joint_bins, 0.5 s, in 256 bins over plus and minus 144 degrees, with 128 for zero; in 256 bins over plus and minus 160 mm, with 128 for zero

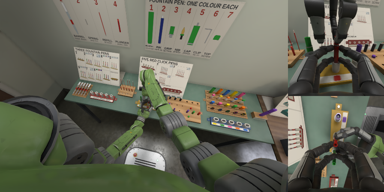R joints -33 22 31 42 141 116 -13, 522 89 102, 0 0 -100, -99 -12 0, 6, tips 19 -11 146, 18 10 146, -18 6 144, -18 -6 144. L joints -25 -10 -2 69 19 41 55, 519 72 54, 99 -15 -2, -15 -99 0, 9, tips 19 13 146, 18 -12 146, -18 -12 146, -18 13 146. Torso joints 805. Base. Camera 99 16 838, 51 11 -86, 22 -98 0

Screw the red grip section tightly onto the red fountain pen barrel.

130 133 120 131 128 129 180 0 128 128 128 128 128 128 128 128 128 128 128 128 128 128 128 128 128 128 128 0 128 128 128 128 128 128 128 128 128 128 128 128 128 128 128 128
